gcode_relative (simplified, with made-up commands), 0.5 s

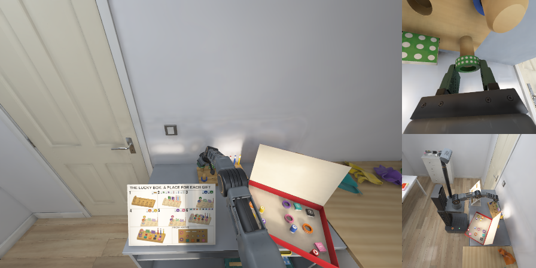R 748 166 104, 38 31 -87, -64 77 -1, 43. Base. Camera 29 167 808, 85 1 -53, 1 -100 0

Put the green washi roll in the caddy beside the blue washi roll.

G91 G1 X-0.2 Y0.2 Z-41.6 A0.0 B0.0 C0.0 S38.1
